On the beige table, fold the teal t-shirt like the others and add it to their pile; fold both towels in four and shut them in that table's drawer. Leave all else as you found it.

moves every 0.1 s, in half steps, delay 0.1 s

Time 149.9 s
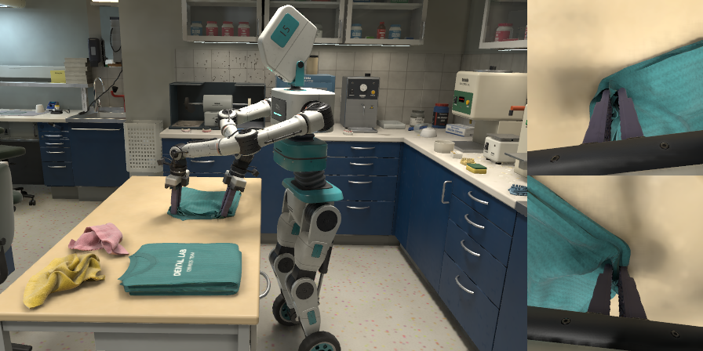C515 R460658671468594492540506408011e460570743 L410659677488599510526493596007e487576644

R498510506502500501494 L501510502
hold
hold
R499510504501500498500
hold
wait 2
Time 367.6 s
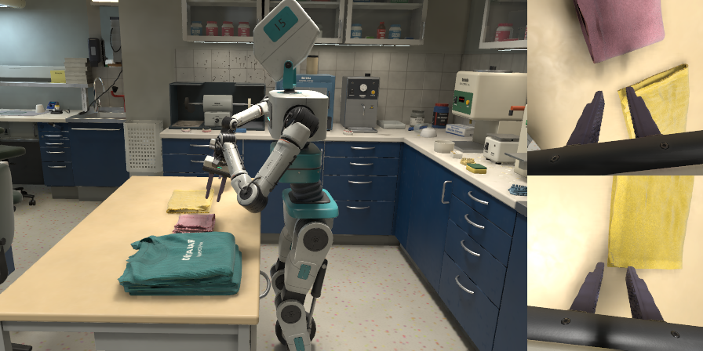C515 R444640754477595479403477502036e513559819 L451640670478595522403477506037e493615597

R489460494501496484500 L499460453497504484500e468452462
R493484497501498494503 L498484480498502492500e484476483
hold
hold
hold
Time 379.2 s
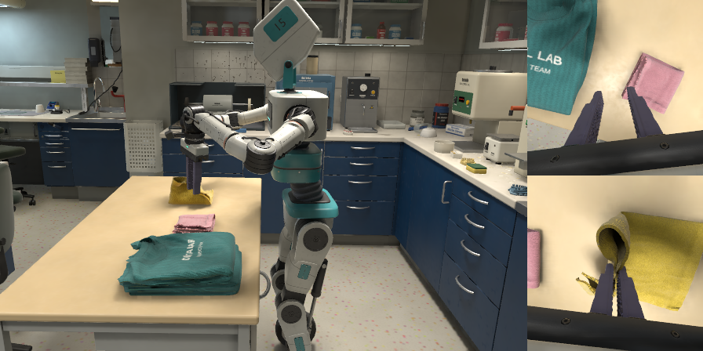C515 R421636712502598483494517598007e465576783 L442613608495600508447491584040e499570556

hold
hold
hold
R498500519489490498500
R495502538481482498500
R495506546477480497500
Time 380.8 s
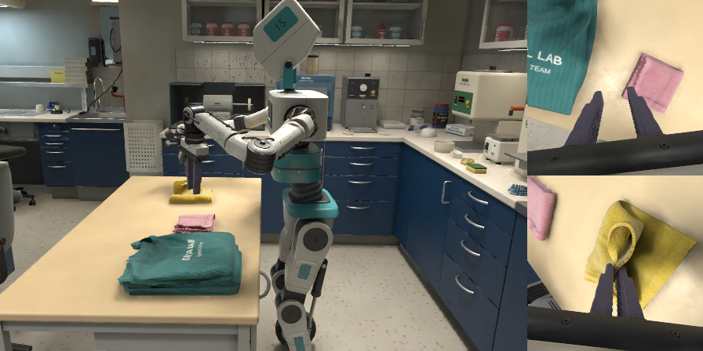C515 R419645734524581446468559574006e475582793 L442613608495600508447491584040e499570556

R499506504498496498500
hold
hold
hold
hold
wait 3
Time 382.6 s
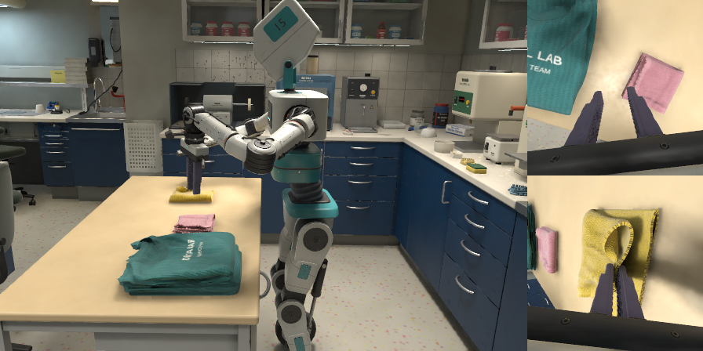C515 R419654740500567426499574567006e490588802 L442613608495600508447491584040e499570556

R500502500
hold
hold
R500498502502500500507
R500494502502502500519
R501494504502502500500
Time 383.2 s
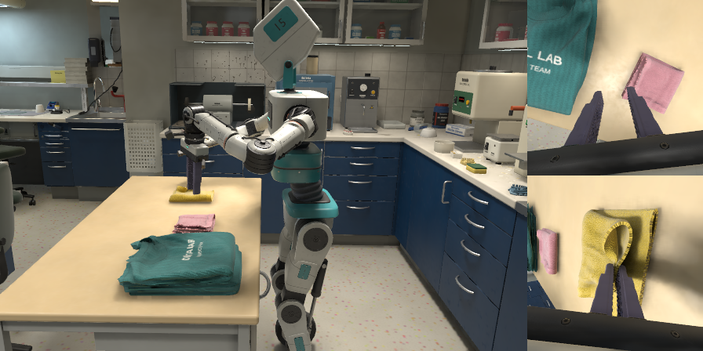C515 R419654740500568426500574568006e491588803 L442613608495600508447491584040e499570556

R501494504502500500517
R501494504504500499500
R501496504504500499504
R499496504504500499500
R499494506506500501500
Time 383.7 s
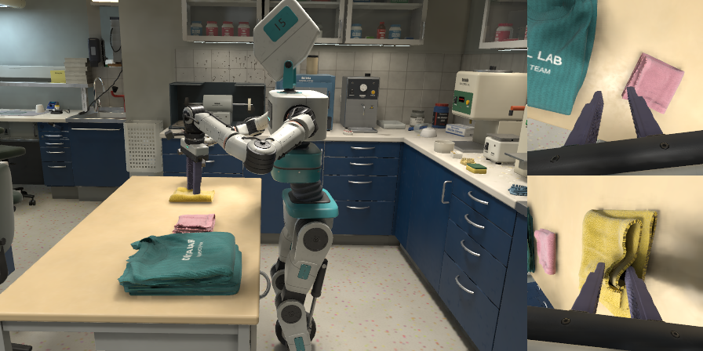C515 R420652741500570428501572570034e491587804 L442613608495600508447491584040e499570556

R499494516510500500500
R499496525514500499503
R499496533516500501500
R498496539516500501500
R499494537516500499500
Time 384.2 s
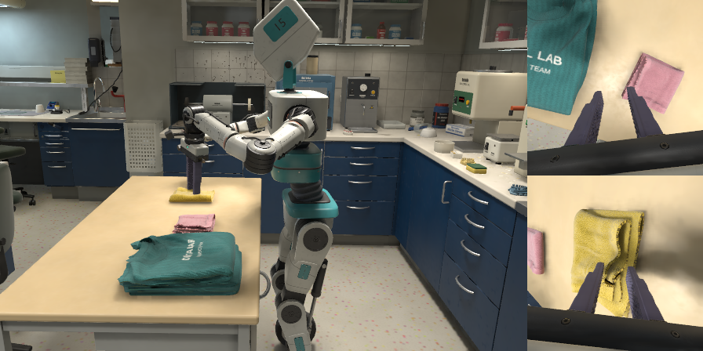C515 R419651748499578437500563578037e491583806 L442613608495600508447491584040e499570556

R499492527518498498504
R501484516522498499500
R503474505527498501503
R509458502531498502500
R512446500531496502500
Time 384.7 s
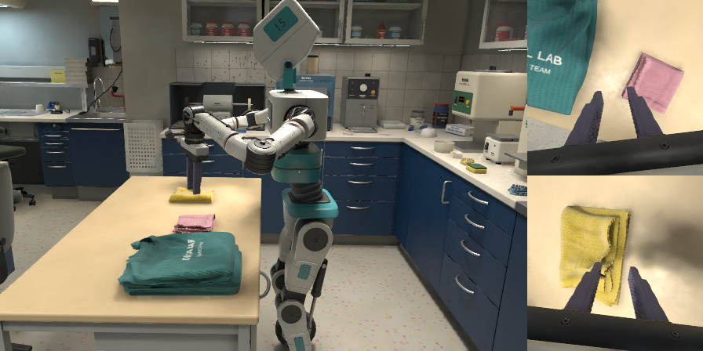C515 R420646753500589455499545589044e490578807 L442613608495600508447491584040e499570556

R514436499531496500500
R516436499528498498500
R510458500516498499500
R504486499504498499503
R500500500500500500500
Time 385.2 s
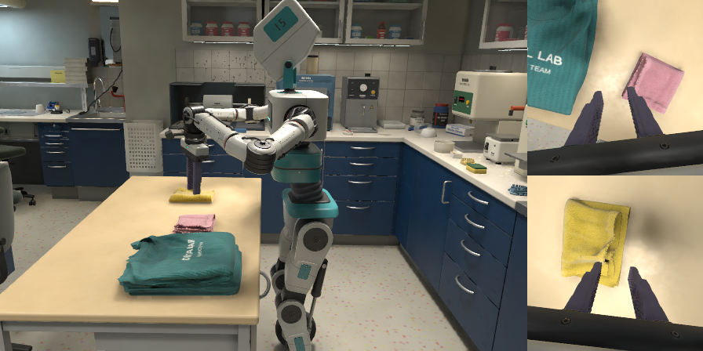C515 R423632753501597476497524597044e487571807 L442613608495600508447491584040e499570556

hold
hold
hold
hold
hold
B496500500
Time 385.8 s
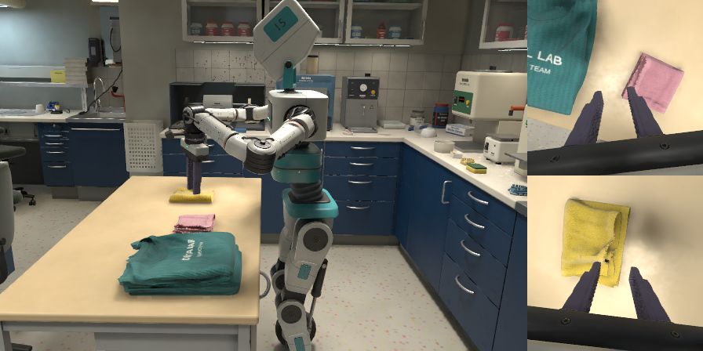C515 R423632753500597476497524597047e487571807 L442613608495600508447491584040e499570556

B486500500
L502498500 B472500500
B458500500
B448500500
B443500500
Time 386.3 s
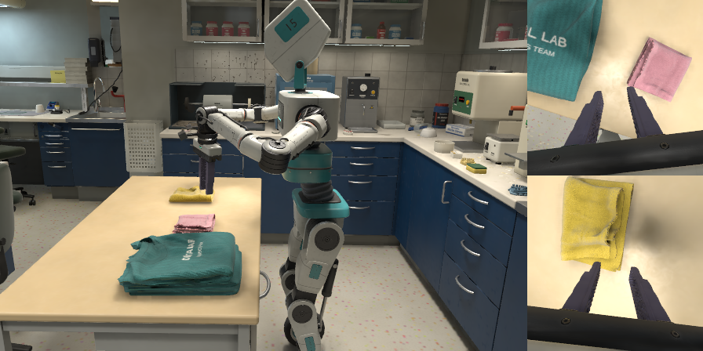C515 R437632754501597476497524597047e498572808 L456613609495600508447491584040e510570557

B443500499
B447500499
B455500500
B467500500
B481500500
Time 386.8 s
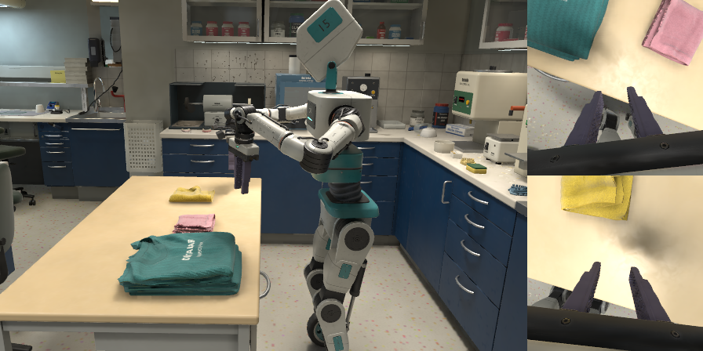C515 R466632756500597476497524597047e528571810 L485613611495600508447491584040e539570558

B494500502
B502500507
B504500516
B504500526
R502498498 B504500536
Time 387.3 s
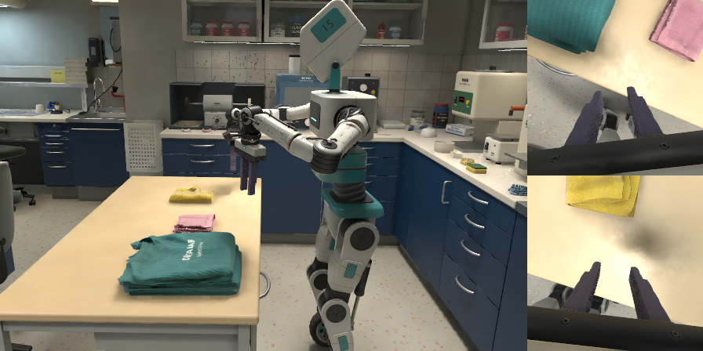C515 R464632750502597476493524597047e526572807 L490613606495600508443491582040e549570557

R500500498 L502500498 B505500544
B507501552
R500500498 B508501559
B508501565
R500500498 B509500570
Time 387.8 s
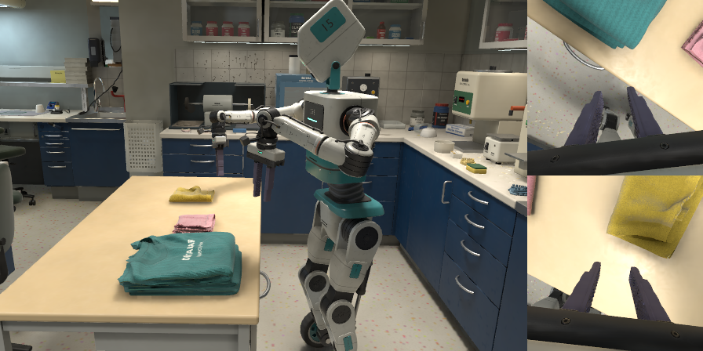C515 R450632722507597477473524593047e498572790 L505613586493600506427491568040e573570550

B510500575
R498500500500498500500 B510501578
L500500498 B510501579
L502500499 B510501579
B510501578
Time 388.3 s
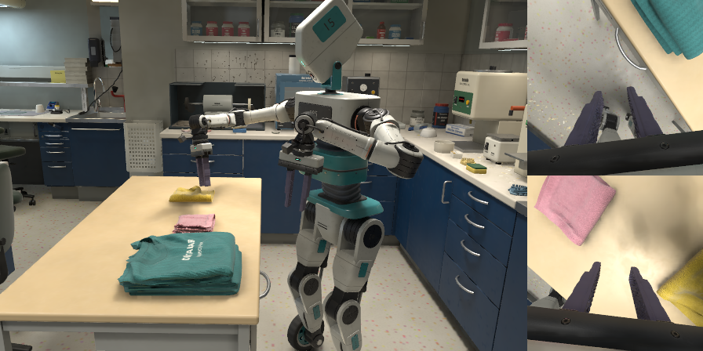C515 R441632682513597480448524582047e472572765 L530613566492600504412491546040e602570550

B510501576
B510500573
B509500569
B509500564
B508501557
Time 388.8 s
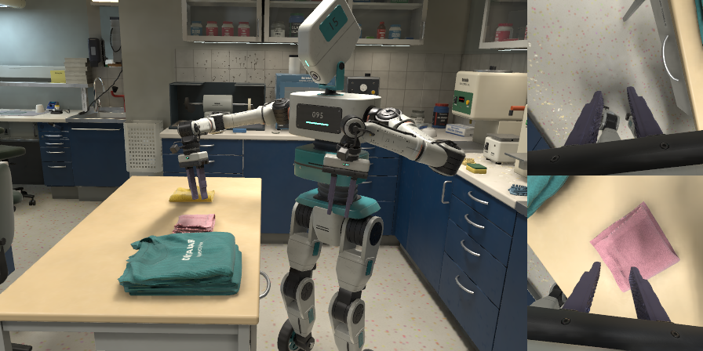C515 R443632640518597484428524565047e449572727 L560613553491600502402491520040e635570558

B507501550
B505500542
R500500503 L499500502 B504500533
B503500524
R499500501500502500500 B502500515
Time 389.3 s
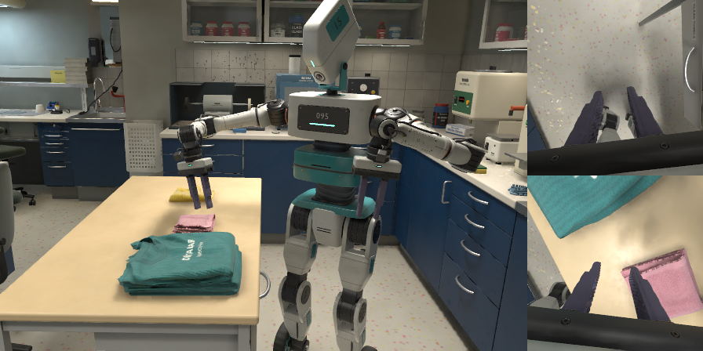C515 R449632616520597487418524552047e441572701 L580613550491600500401491503040e654570568

R499500501 L499500499
hold
hold
hold
L500500500
hold
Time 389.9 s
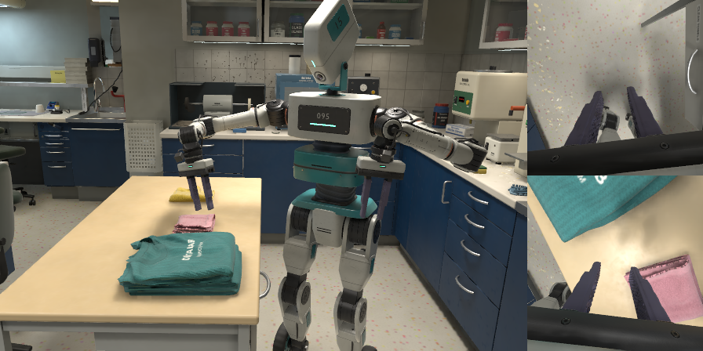C515 R450632614520597488417524551047e440572697 L581613550491600500400491502040e656570569

hold
E499503
E492519
E481543
E473561
E474559
hold
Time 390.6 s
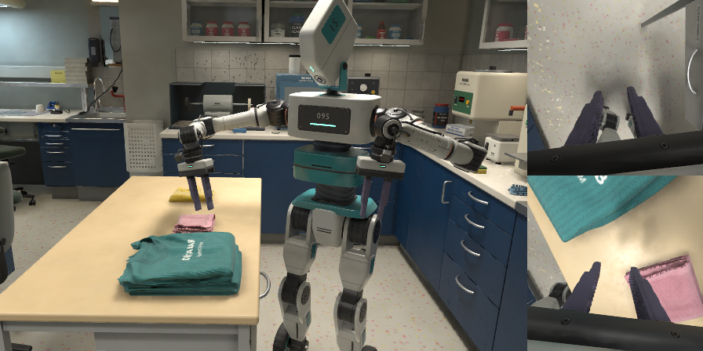C515 R450632614520597488417524551047e440572697 L581613550491600500400491502040e656570569

hold
hold
hold
hold
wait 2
R492500519500510500500 L475514509501500506500
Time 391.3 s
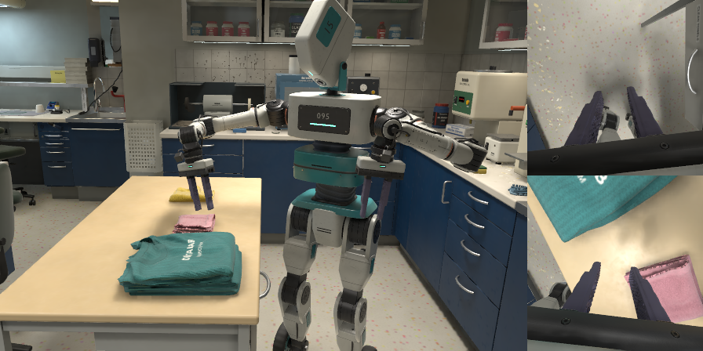C515 R450632614520597488417524551047e440572697 L581613550491600500400491502040e656570569

R485502539500522500500 L451528517501500511497
R484502546502526501500 L441534523500500513500
R485502544502524501500 L443534521499498514500
R485504542502524501500 L447536519499498514500
R486504540500526500500 L447536519500500516497
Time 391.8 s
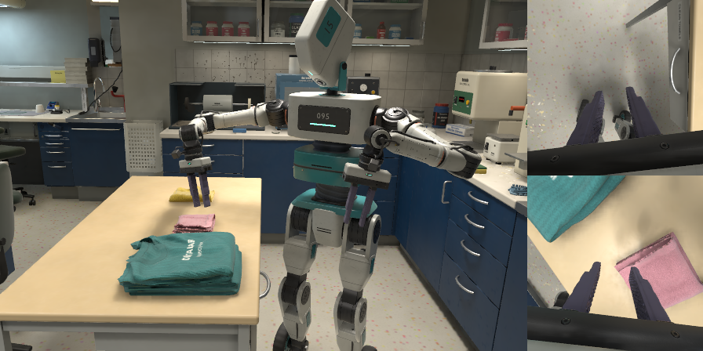C515 R446633624516597485429523567047e440568708 L568621554481598500402481501037e653575569

R485504539500526500500 L445536518500500516500
R486504537503524500503 L446536516499500514500
R487506536503524500500 L449536516500500513500
R487506536500524500500 L450538514500500513496
R488506534500524500500 L450538514499500514500
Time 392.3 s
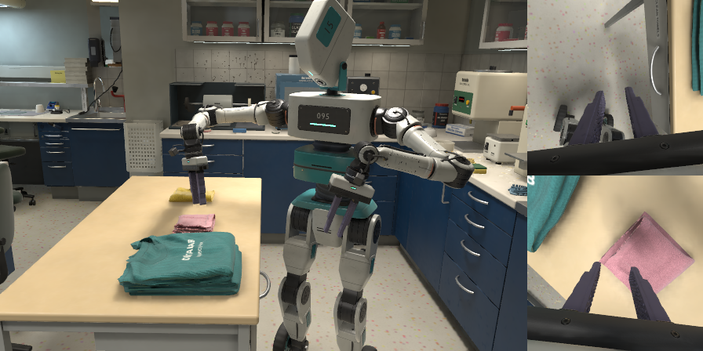C515 R442634635512598482447522582047e442563720 L554631559468595500405468501030e649582569

R490506533502524501500 L450538514500498516500
R489506530502524501500 L451540510500498516500
R491508528502524501500 L453540509500500513500
R493508528500520500500 L454540510500500510500
R495506526500516500500 L454542510498500509497
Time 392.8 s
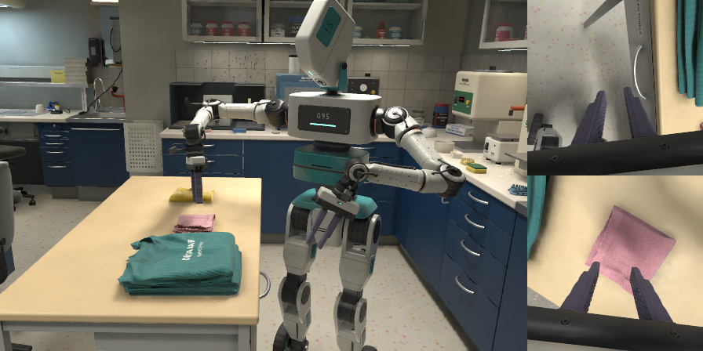C515 R440636643507598480467521592050e445557729 L540642563456590501410456500030e644591572

R493508525501514498500 L454542510499500507500e475522506
R491510524501512498500 L455544508499500507500
R493510522500512500500 L457544507499500507500
R494510523500514500500 L458546508499500507496
R496512522500514500500 L458544508499500507500
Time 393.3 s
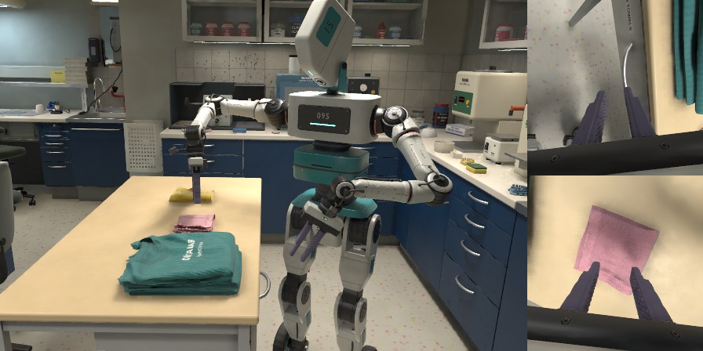C515 R438638650505598480479521596050e448552734 L528655565450587501413450500030e637598574

R494512521500514500500 L459546506499500507500
R494512518500514500500 L461548505499498507500
R495514516500512500500 L461548505499498507500
R498514516500512500500 L462548506499500507500
R498512516500512500500 L465544503499500507500
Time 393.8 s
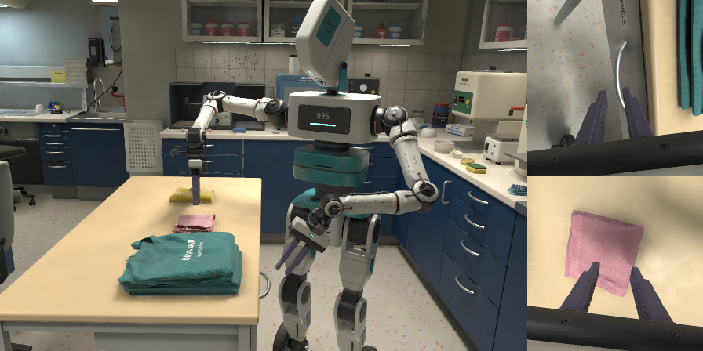C515 R436642655502598479492521597050e450549737 L516668567445583500417445500026e629605578

R498508509500508500500 L479528504
L493508502
hold
hold
L493512499
L483522499
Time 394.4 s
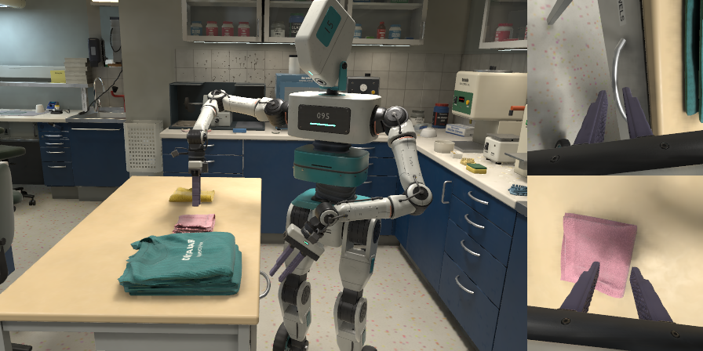C515 R436643657501598479497521598050e451548738 L513673567443582500418443500026e625608580

L480526500
L481526498
L482526501
L482526501e478504503
L480526500
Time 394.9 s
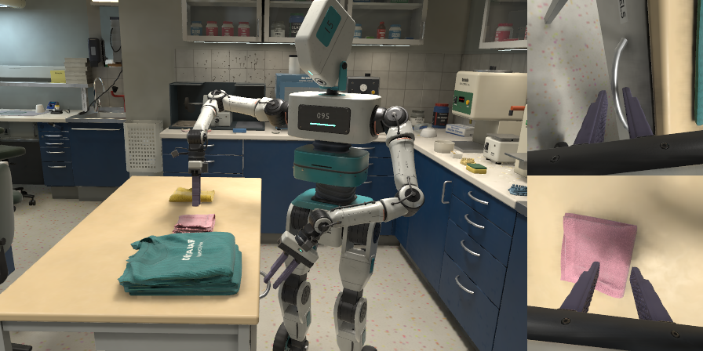C515 R436643657501598479497521598050e451548738 L508680567443582500418443500026e619611582

L480522500
L490514500
hold
hold
L500500500500500500475
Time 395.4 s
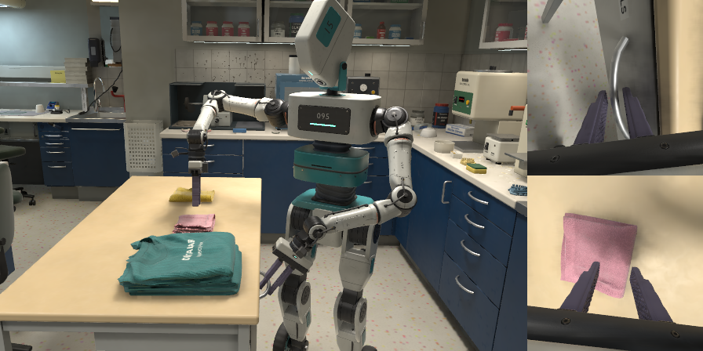C515 R436643657501598479497521598050e451548738 L504684567443582500418443500026e614611583

hold
hold
hold
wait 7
L507502501
L511502499
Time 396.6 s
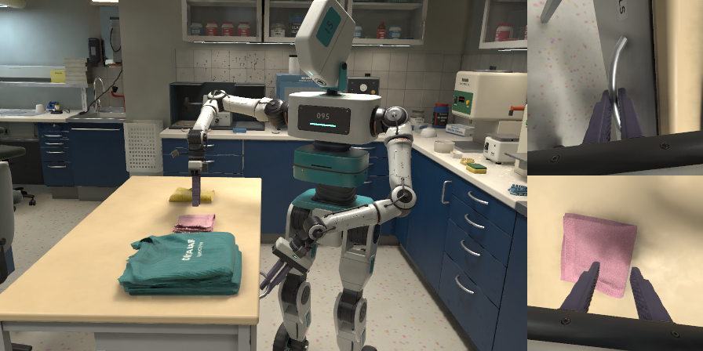C515 R436643657501598479497521598050e451548738 L504684567442582500418442500012e614611583

L516502500
L520502500
L526502500
L530502501
L531502499
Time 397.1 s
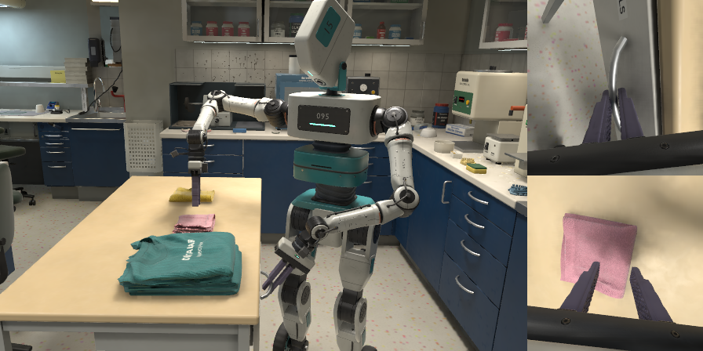C515 R436643657501598479497521598050e451548738 L506684567442582500418442500012e616612583

L531502499
L533502500
L536502500
L538502500
L531502499
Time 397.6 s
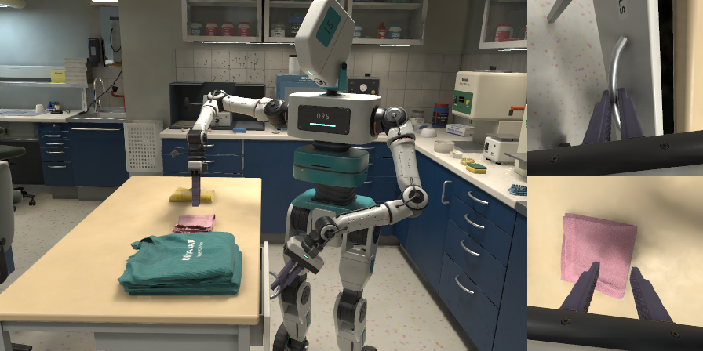C515 R436643657501598479497521598050e451548738 L514684567442582500418442500012e625611583

L518502499
hold
hold
L513502500
L524502499
L537502498
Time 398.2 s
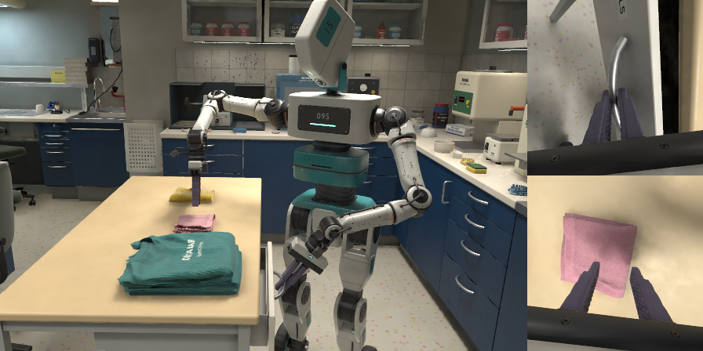C515 R436643657501598479497521598050e451548738 L516684567442582500418442500012e627611583

L546502500
L551502500
L554502499
L557502499
L561502500
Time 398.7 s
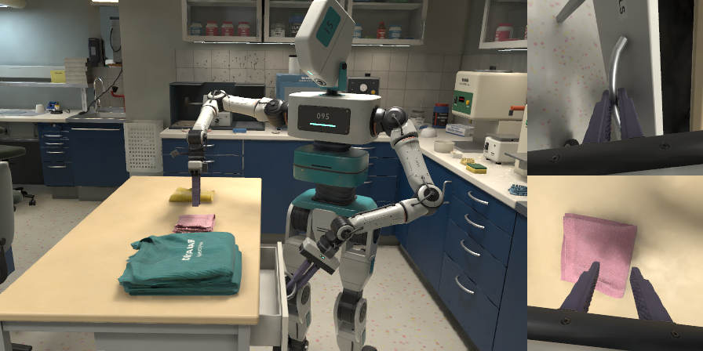C515 R436643656501598479497521598050e451548738 L527684567442581500419442500012e637610584

L564502499
L564502499
L561502500
L560502499
L557502499501500498500
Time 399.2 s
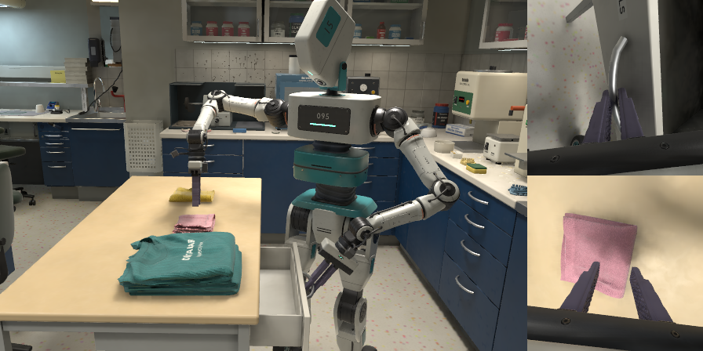C515 R436643657501598479497521598050e451548738 L541684567442581500419442500012e650605585

L552502498
L547502499
L540502498
L530502498
hold
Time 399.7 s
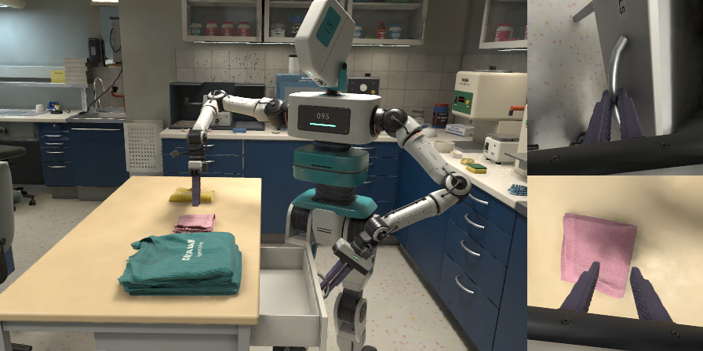C515 R436643657501598479497521598050e451548738 L553684567441581500419441500012e659601587

hold
L508502499
hold
L511502499
L514502498
L518502499
L521502499
